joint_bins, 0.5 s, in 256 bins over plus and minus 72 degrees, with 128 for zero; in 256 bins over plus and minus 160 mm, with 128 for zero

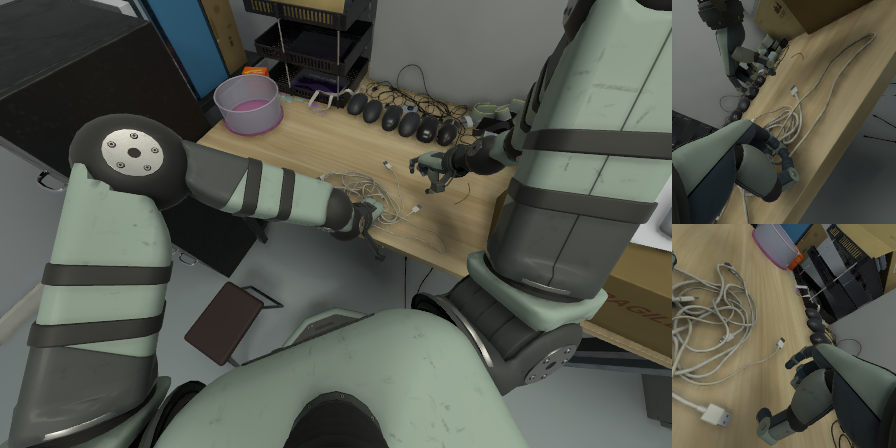R joints 149 10 -46 131 -42 8 -41, 407 -366 804, 0 1 -100, 100 8 0, 41, tips 13 3 98, 13 76 98, 6 37 62, -8 34 55. L joints 118 -16 64 106 34 23 -24, 351 -204 758, 6 -8 -100, -57 82 -10, 0, tips 15 -34 89, 16 -42 91, 6 -38 53, -8 -36 47. Torso joints 567. Camera 115 -24 1282, 45 -16 -88, -33 -94 0

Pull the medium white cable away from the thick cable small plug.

128 128 128 128 128 128 128 130 128 128 128 128 128 128 128 128 128 128 128 128 140 132 137 133 140 121 144 0 128 128 128 128 128 128 128 128 128 128 128 128 128
